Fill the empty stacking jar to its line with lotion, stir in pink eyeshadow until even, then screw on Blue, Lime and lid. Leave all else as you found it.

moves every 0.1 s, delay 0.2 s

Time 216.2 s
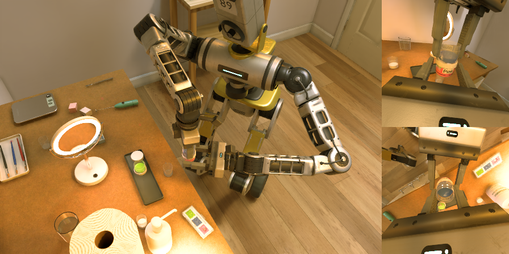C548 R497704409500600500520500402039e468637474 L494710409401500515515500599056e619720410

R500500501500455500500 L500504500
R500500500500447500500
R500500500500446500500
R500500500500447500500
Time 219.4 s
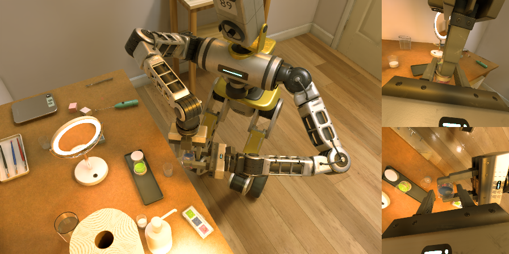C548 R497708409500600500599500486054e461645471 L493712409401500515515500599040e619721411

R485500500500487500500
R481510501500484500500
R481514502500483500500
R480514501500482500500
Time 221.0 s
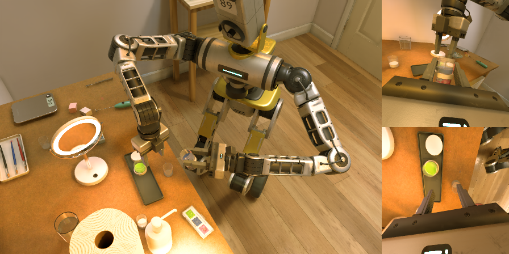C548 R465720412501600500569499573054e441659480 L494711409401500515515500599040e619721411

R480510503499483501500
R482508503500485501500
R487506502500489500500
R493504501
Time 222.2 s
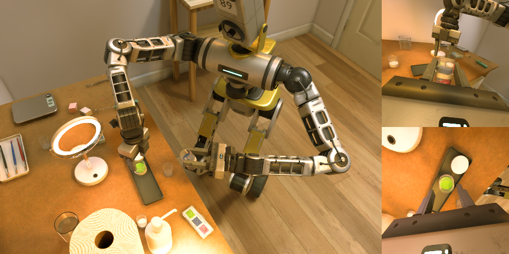C548 R454726414500600500542500591054e437664483 L494711409401500515515500599040e619721411

L500507490501489509500
L500507488500488510500
L499506485500486510500
L498504484499486510500
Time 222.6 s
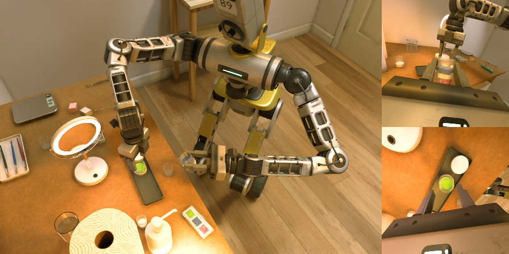C548 R454726414500600500542500591054e437664483 L493714406401490502502500600040e618731418

L496504484499486510500
L495504486498486511500
L495507489498486510500
L497512492498487509500
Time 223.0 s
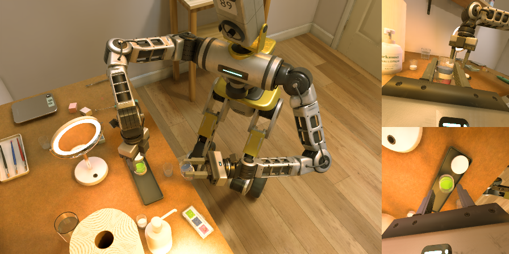C548 R454726414500600500542500591054e437664483 L492716399405475482481501598040e608749436

L499516496498492506500
L500518499499496502500
L500516500
L500513501
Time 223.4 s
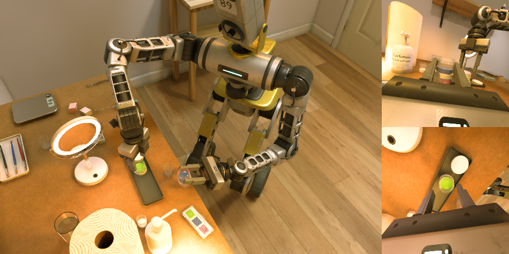C548 R454726414500600500542500591054e437664483 L491722396412464469466500594040e593758460

L500509500
L499506500
L499504500
L500501500500500500510
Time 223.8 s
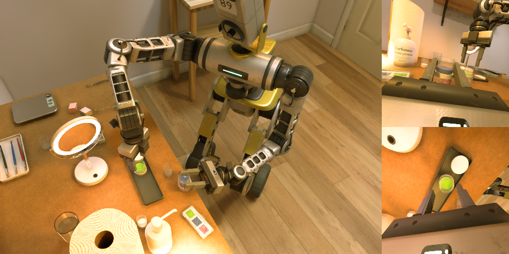C548 R454726414500600500542500591054e437664483 L491727396412464468466501594040e590759463

L500501500500500500503
hold
L500500500500500500506
hold
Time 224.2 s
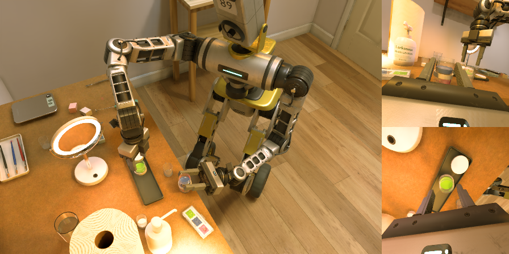C548 R454726414500600500542500591054e437664483 L491727396412464468466501594043e590759464

hold
L500500500500500500507
hold
hold
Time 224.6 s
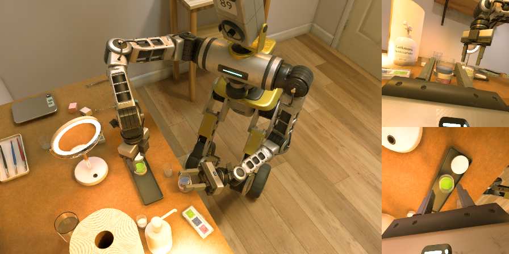C548 R454726414500600500542500591054e437664483 L491727396412464468466501594056e590759464

hold
L499500500501501499500
L498501500503501493500
L497499501504500489500
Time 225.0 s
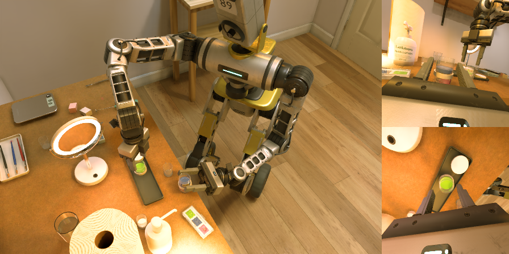C548 R454726414500600500542500591054e437664483 L491728396412464468466500594056e591759463

L497493503503501491500
L499498501503501491500e544459419
L501505498504500489500
L501509497505499486500
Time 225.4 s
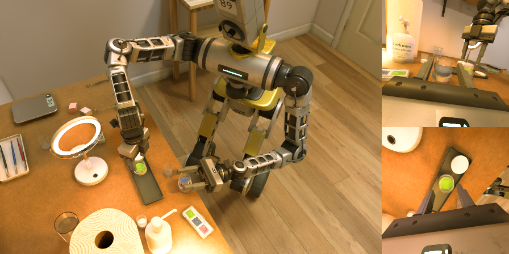C548 R454726414500600500542500591054e437664483 L490726397408476468467501595056e609749436

L501506497506499485500
L501504498505499488500
L501503500502500494500
hold
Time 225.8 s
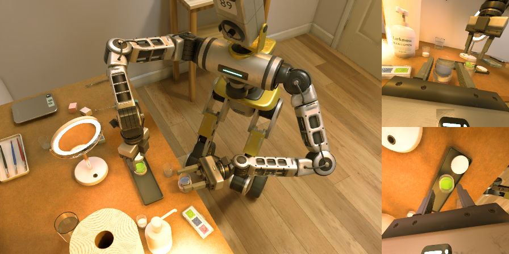C548 R454726414500600500542500591054e437664483 L490728396406499465465500594056e614728414

hold
hold
hold
hold
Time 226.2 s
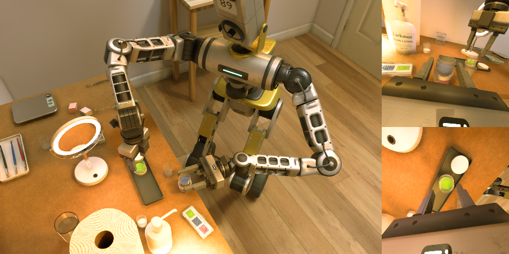C548 R454726414500600500542500591054e437664483 L490729396406501466466500594056e614727413

L500500500500500500460
L500500500500500500460
L500500500500500500460
hold
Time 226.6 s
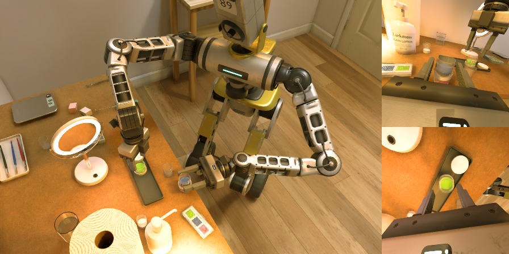C548 R454726414500600500542500591054e437664483 L490729396406501466466500594040e614727413

L500498500
L500491500
L500484501500501500500
L501481506500506500500e505479488
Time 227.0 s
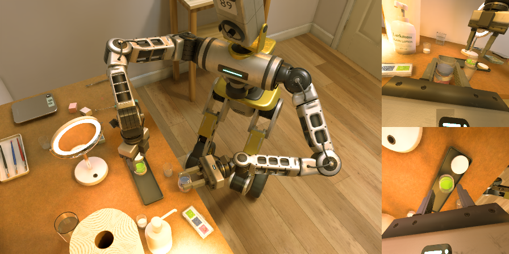C548 R454726414500600500542500591054e437664483 L490728396406501466466500594040e614726412

R500501500 L503481512500512500500e509474487
R500506501 L504483516500516501500e511474490
R499511502 L504485517500518501500e510478493
R499516502 L504485517500519500500e508485496
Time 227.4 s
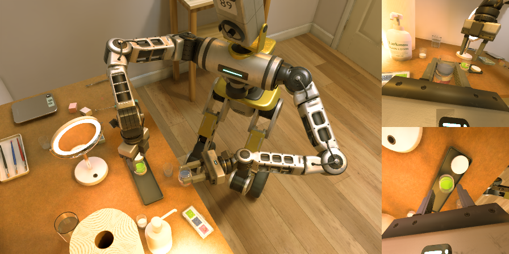C548 R454727414500600500542500591054e436664483 L491719401402500481481500598040e617716407

R500520502 L504485517500519500500
R500517502 L504486515500517500500
R499512501 L503489511500513500500e500505503
R499506501 L501494506500507500500e499508503
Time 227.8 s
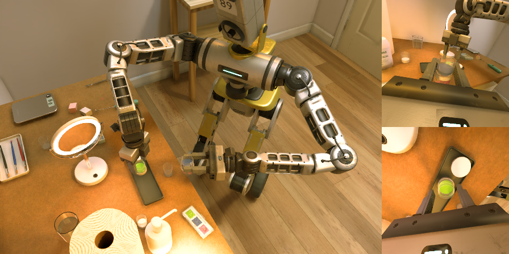C548 R454734415500600500542500591054e435667483 L493713408400500508508500600040e620712406

Le499504501
R500500500
R501499500500500500460
R501500500500500500460
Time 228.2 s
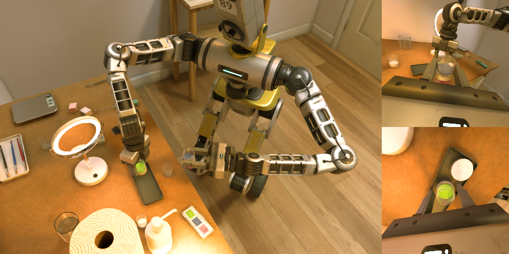C548 R453736415500600500542500591054e435668484 L494711409401500515515500599040e620714407

R500500500500500500460
R500500500500500500490
R500500500500500500490
R500500500500500500490
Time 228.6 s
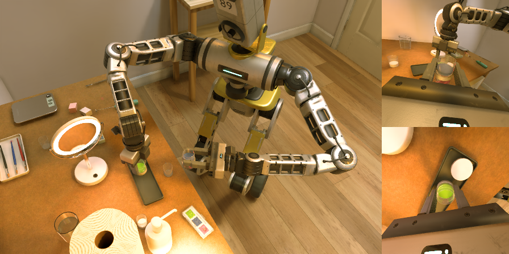C548 R453736415500600500542500591040e435668483 L493711409401500515515500599040e620714407

hold
hold
hold
hold
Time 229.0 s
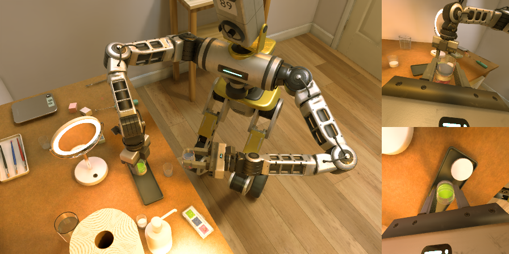C548 R453736415500600500542500591039e435668483 L493711409401500515515500599040e620714407

R500492500
R500483500500499500500
R502474499500496500500
R505468499500493500500e505483501
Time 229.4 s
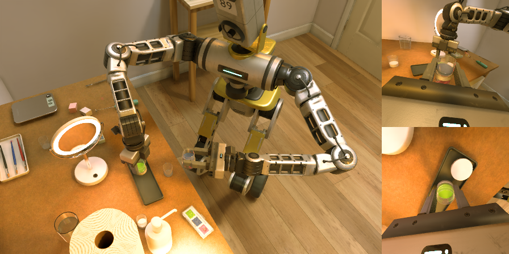C548 R454732415500600500541500591040e435667484 L493711409401500515515500599040e620714407

R509470499500488500500
R511477499500484500500
R511482498500483500500
R512483498500482500500
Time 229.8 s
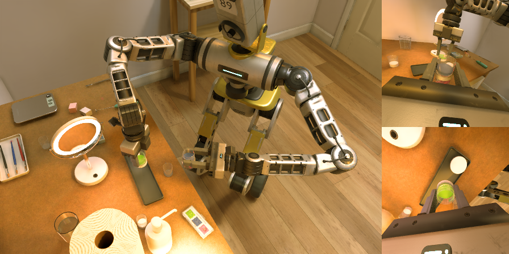C548 R457720415500600500525500597040e437661484 L494711409401500515515500599040e620714407

R513483498500482500500
R512483498500482500500
R512483499500482500500
R512483498500483500500
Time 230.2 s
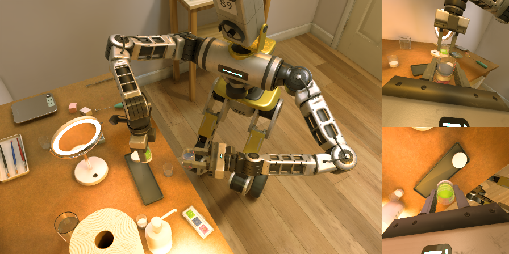C548 R462714414500600500501500600040e439658482 L493711409401500515515500599040e620714407

R512483498500483500500
R512483498500482500500
R512483499500482500500
R512483498500482500500
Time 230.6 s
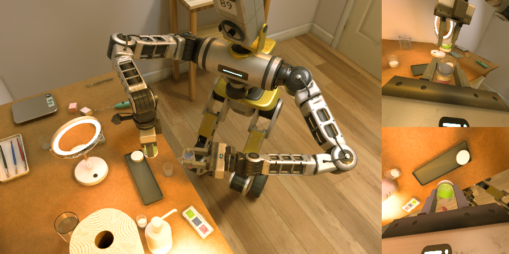C548 R468705413500600500471500596040e442656480 L493711409401500515515500599040e620714407

R512483498500482500500
R513483499500482500500
R513485499500483500500
R513488498500483500500e509493495
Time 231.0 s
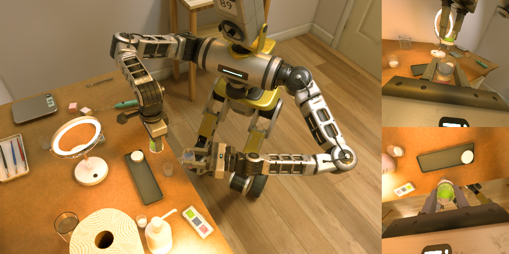C548 R472698412500600500449500586040e445654478 L493711409401500515515500599040e620714407

R515492497500482500500
R517496497500482500500
R518500498500482500500
R518502498500482500500
